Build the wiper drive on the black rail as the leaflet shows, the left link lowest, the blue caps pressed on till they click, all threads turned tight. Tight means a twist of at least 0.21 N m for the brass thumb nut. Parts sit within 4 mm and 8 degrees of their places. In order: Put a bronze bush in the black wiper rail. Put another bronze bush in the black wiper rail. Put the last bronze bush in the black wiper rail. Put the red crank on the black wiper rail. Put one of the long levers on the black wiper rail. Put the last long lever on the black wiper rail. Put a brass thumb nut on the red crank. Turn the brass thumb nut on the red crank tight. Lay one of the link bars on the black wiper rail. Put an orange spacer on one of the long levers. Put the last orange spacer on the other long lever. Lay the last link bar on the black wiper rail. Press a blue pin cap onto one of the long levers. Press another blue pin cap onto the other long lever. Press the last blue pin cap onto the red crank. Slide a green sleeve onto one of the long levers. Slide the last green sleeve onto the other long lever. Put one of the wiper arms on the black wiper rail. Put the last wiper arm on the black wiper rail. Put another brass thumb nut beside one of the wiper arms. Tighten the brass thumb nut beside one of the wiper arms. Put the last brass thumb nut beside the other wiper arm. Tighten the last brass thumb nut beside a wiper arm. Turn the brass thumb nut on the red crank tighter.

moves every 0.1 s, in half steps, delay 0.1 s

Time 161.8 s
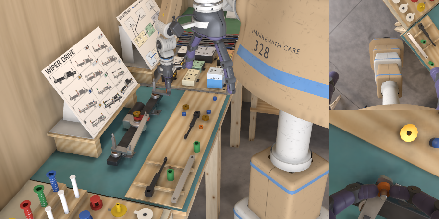C532 R490709616497600501509502400013t500485629i500514630e508585606 L519595436500600500446500584126t500575646i500426647e581525424

hold
hold
Rt500503499i500495498
Rt500500499i500499500
Rt500498500i500502500
Rt500496500i500504500
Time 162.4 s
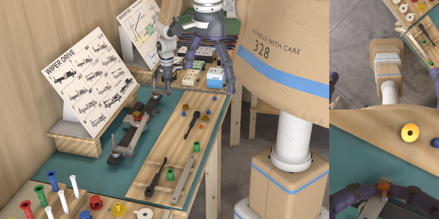C532 R490710616497600502509502400014t500484629i500514630e508586606 L519595436500600500446500584126t500575646i500426647e580525424

Rt500495500i500505500
hold
hold
Ri500502500
hold
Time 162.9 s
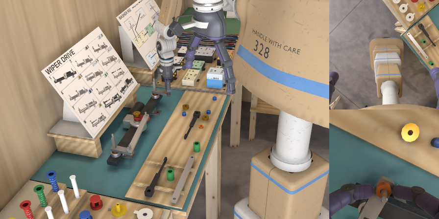C532 R490710616497600502509502400023t500479629i500519630e508586606 L519595436500600500446500584126t500575646i500426647e580525424

Rt500501500i500502501
hold
hold
R502486498
R504472498
R506454496
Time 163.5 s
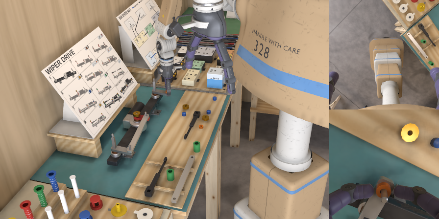C532 R490709616497600501509502400025t500479629i500520630e508585606 L519595436500600500446500584126t500575646i500426647e581525424

R511444488t500500501
R527458467
R544482444t500499501i500501500
R557508424498500498500
R564526415t500499500
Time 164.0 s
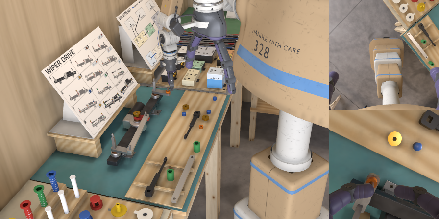C532 R495700609496600502509502400025t500479630i500521630e511575607 L519595436500600500446500584126t500575646i500426647e581525424

R568536409498502498500
R570538407498502496500
R570536411
R568536413
R561534421
